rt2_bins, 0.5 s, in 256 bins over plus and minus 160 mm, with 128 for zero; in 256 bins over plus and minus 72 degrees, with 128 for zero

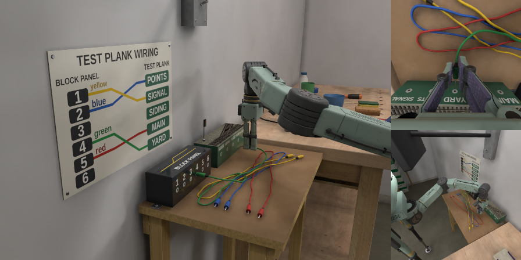R 756 -158 912, 0 0 -100, -2 100 0, 10. Base. Camera 409 970 1304, 43 -86 -28, -90 -44 0

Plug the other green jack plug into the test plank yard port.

0 147 127 129 128 127 128 254 128 128 128
